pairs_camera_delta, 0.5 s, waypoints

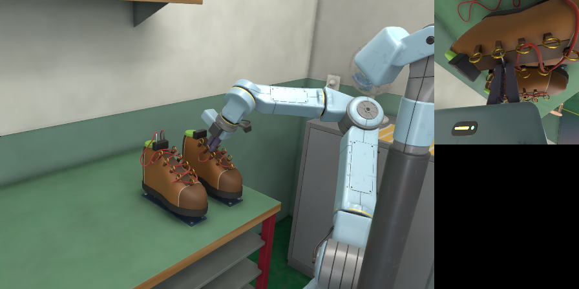R -17 6 1121, -46 70 55, 61 70 -38, 5. Base. Camera 563, 5 -93 -36

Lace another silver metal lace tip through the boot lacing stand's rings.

position x=+2 y=-4 z=-5 rotation rx=+14.8 ry=+16.7 rz=-9.8 grip=-4 | base forward=+0 left=+0 turn_left=+0.0
